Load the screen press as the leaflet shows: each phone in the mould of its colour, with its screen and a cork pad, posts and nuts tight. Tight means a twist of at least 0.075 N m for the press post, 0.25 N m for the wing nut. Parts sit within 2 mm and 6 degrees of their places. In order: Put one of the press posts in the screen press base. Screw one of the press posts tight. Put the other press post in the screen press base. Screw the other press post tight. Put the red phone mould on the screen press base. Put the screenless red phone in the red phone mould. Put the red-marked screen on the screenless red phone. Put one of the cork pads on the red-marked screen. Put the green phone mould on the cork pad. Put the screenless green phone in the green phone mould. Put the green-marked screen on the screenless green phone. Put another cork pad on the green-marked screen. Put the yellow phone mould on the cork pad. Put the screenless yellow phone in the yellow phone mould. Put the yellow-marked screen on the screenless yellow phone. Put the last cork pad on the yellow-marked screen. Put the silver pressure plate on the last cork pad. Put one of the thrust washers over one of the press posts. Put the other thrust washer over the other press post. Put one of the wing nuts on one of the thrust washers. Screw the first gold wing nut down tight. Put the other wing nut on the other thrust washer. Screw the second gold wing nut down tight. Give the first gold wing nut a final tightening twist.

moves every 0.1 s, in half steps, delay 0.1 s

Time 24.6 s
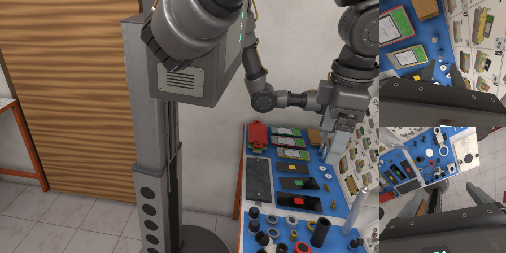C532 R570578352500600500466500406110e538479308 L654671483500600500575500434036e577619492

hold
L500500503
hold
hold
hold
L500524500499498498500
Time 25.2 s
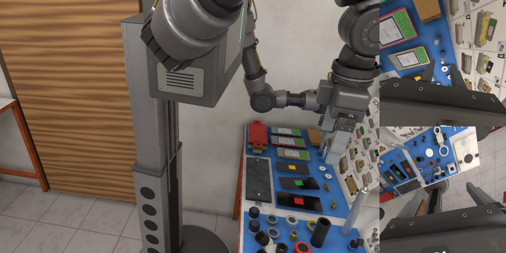C532 R570578352500600500466500406110e538479308 L654671484500600500575500434036e577620493

L500548500
L497554500
L500540500
L500534500
L500532500
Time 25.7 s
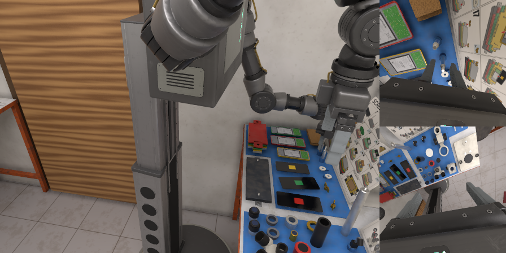C532 R571578352500600500466500406110e538479308 L654682484500600500576500435036e576620492

L500524500
L500514500
L500506500
hold
hold
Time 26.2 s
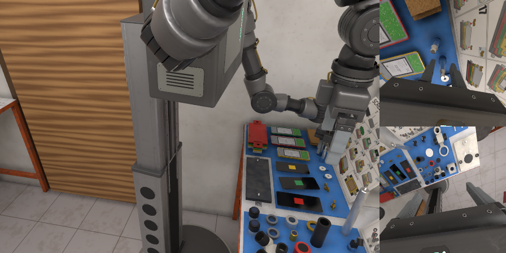C532 R571578352500600500466500406110e538479308 L653686484500600500576500435036e577620491

L500500500500500500464
hold
hold
hold
hold
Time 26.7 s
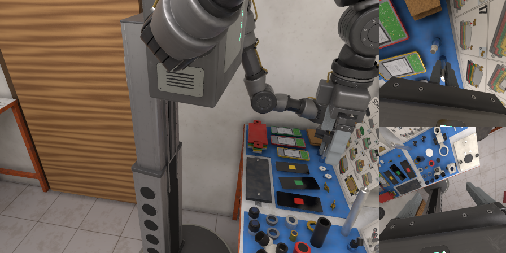C532 R570578352500600500466500406110e538479308 L653686484500600500576500434011e577619491

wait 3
L500466500
L499438498
L490446493500496500500
L475476484501490502500
L454496469501480502500
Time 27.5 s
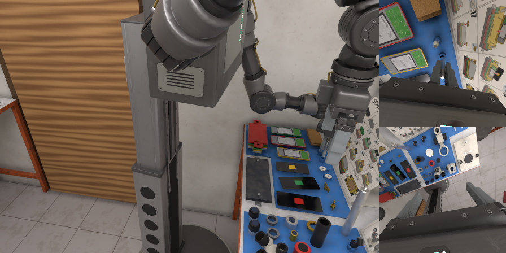C532 R571578352500600500466500406110e538479308 L652677483500600500577499436011e574621492

L436500458500472500500
L420502448500466500500
L414500442500462500500
L410500440500460500500
L411500442500458500500
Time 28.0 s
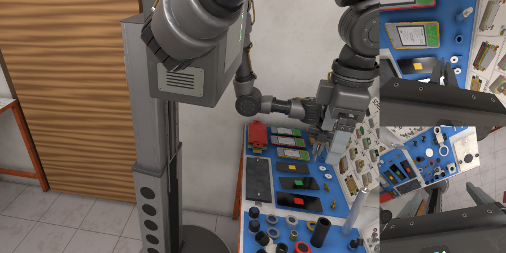C532 R570578352500600500466500406110e538479308 L635677472501600500591500459011e559625494

L411502442498458501500
L413502441498460501500
L411500439498460501500
L410500440500460500500
L411500442500460500500
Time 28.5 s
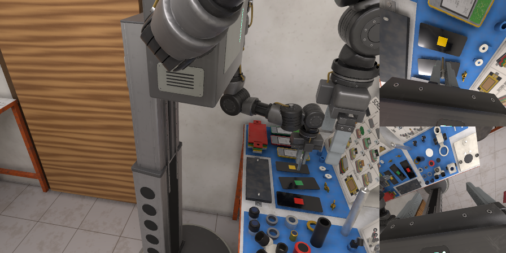C532 R571578352500600500466500406110e538479308 L612677457501600500600499494011e549626501

L411500442498460501500
L411500439498460501500e491500512
L411500439498460501500
L411500439500460500500
L413498441500460500500
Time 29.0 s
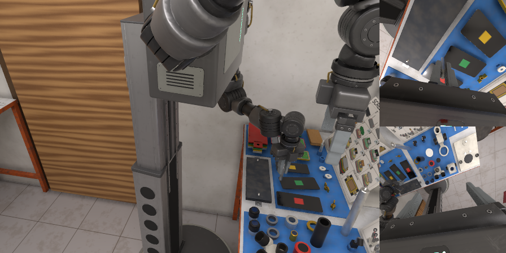C532 R571578352500600500466500406110e538479308 L589677442501600500596499528011e549626505

L418500444500462503500
L427500450498466501500
L445500461498474501500
L466498475500484500500
L486498488
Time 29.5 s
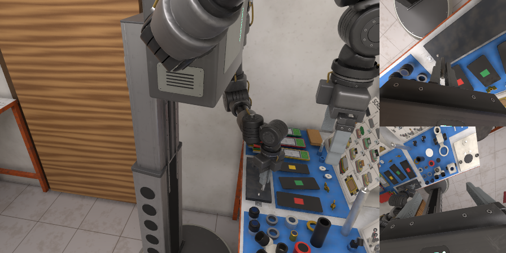C532 R570578352500600500466500406110e538479308 L571677430501600500584500554011e552626501

L495498496500498500500
L500500500
hold
hold
L497506500
L497514500
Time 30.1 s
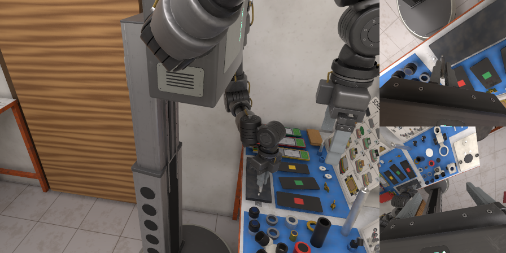C532 R570578352500600500466500406110e538479308 L570678429500600500583500556011e552626501

L498516501
L500512500
L500510500
L500510500e498502494
L500510503e501500494
